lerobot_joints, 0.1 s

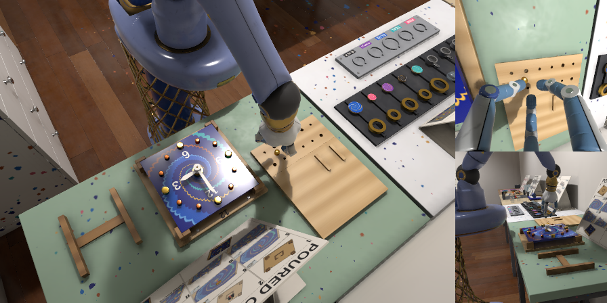R joints 28 42 31 112 -5 38 -55, 462 49 75, -11 29 -95, 55 81 19, 22, tips 0 -19 146, 16 10 146, -17 10 147. Torso joints 586. Base. Camera 721 -294 715, -41 29 -86, 55 83 1
{"j1.pos": 28.4, "j2.pos": 41.6, "j3.pos": 31.3, "j4.pos": 112.0, "j5.pos": -5.4, "j6.pos": 38.3, "j7.pos": -55.3, "grip.pos": 16, "thumb_x.pos": 0.0, "thumb_y.pos": -19.4, "thumb_z.pos": 146.1, "index_x.pos": 16.3, "index_y.pos": 9.6, "index_z.pos": 146.2, "middle_x.pos": -16.6, "middle_y.pos": 9.9, "middle_z.pos": 146.7, "t1.pos": 586.0, "forward.pos": 0.0, "left.pos": 0.0, "turn_left.pos": 0.0}

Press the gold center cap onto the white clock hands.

{"j1.pos": 17.2, "j2.pos": 35.2, "j3.pos": 24.2, "j4.pos": 115.7, "j5.pos": -12.7, "j6.pos": 34.4, "j7.pos": -46.0, "grip.pos": 16, "thumb_x.pos": 0.0, "thumb_y.pos": -19.9, "thumb_z.pos": 146.1, "index_x.pos": 15.9, "index_y.pos": 9.2, "index_z.pos": 146.2, "middle_x.pos": -16.5, "middle_y.pos": 9.8, "middle_z.pos": 146.7, "t1.pos": 585.9, "forward.pos": -0.1, "left.pos": 0.0, "turn_left.pos": 0.0}
